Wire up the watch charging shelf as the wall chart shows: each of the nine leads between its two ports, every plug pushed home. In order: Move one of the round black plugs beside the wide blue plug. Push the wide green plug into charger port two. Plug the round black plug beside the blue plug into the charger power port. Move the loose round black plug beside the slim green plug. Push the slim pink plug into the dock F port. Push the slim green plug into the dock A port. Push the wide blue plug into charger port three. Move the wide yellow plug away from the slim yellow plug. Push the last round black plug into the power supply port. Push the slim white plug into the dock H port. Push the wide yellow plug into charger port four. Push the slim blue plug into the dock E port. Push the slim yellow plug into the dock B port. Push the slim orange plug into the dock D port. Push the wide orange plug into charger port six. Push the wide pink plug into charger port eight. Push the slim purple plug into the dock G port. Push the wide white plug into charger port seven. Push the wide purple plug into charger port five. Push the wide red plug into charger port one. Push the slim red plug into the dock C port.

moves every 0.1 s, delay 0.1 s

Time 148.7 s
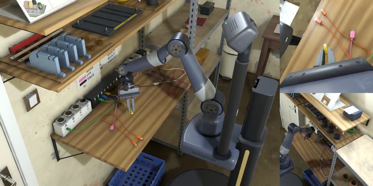C537 R482768573508589455401500483012e543667576

R463498477499544501500
R462499480500544501500
R459499482500545501500
R459499484500545501500
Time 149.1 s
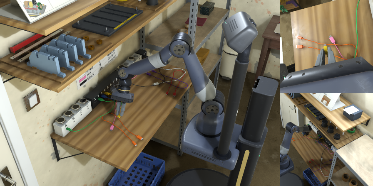C537 R466767563479589459411500546012e545665571

R459499487500544501500
R459499490500542501500
R461499493500539501500
R462499494500537501500
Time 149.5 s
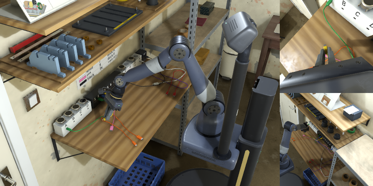C537 R448767558458589480456500590012e543666565

R463499496500535501500
R463499497500535501500
R462499498500536501500
R463500499501534501500
